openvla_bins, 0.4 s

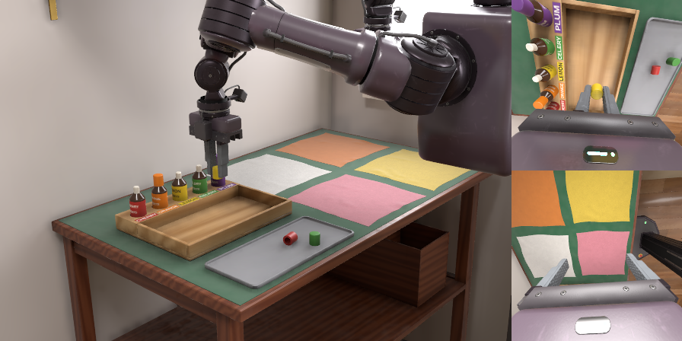R 289 -215 1627, 2 95 33, 75 20 -63, 110. L -81 -1 1434, 3 95 32, 75 19 -64, 21. Base. Camera 598, -3 -94 -33

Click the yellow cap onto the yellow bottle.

128 128 128 128 128 128 255 83 109 166 128 128 128 27 128 128 128
